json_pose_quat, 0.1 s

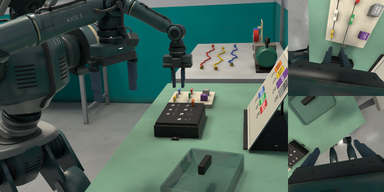R 417 3 243, 0 0 -100, 0 -100 0, 110. L 182 585 100, 0 0 -100, 90 44 0, 24. Base. Camera 1082 -652 486, -64 72 -27, 76 65 -6
{"right": {"position": [0.417, 0.003, 0.243], "rotation": [0.000, -1.000, 0.000, 0.000], "gripper": 0.110}, "left": {"position": [0.182, 0.585, 0.100], "rotation": [0.000, 0.528, 0.849, -0.001], "gripper": 0.024}, "base": [0.000, 0.000, 0.000]}

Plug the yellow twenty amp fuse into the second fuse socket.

{"left": {"position": [0.152, 0.604, 0.086], "rotation": [-0.002, 0.529, 0.849, -0.002]}}
